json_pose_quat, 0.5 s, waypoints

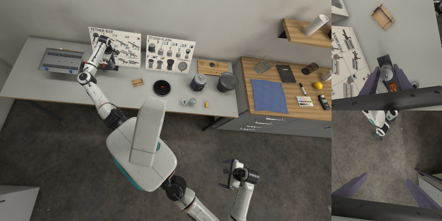R 328 -430 255, 0 0 -100, 90 43 0, 128. L 335 711 153, 0 0 -100, -84 -54 0, 45. Base. Camera 12 -62 1218, 33 17 -93, 71 -69 12
{"right": {"position": [0.328, -0.430, 0.255], "rotation": [0.000, 0.534, 0.845, 0.000], "gripper": 0.128}, "left": {"position": [0.335, 0.711, 0.153], "rotation": [0.000, 0.878, -0.478, -0.001], "gripper": 0.045}, "base": [0.000, 0.000, 0.000]}

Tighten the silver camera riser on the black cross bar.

{"left": {"rotation": [0.003, 0.999, 0.039, -0.003]}}
